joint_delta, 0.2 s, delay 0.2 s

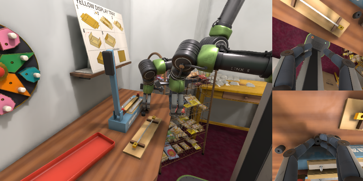R joints -31 12 67 -33 -96 -62, 463 -50 28, -1 5 -100, -8 100 5, 14, tips 0 -17 145, 12 14 147, -12 14 146. L joints -12 -25 118 35 -73 117, 316 107 118, 0 0 -100, 32 -95 0, 30, tips 0 24 145, 12 -23 146, -12 -23 146. Torso joints 826. Base. Camera 296 620 382, 31 -88 -35, -94 -34 2

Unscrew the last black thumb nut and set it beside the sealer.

R499505478501514510486t500509497i500493497m500492497 L500500500500500500499t500500500i500500500m500500500 B500500500
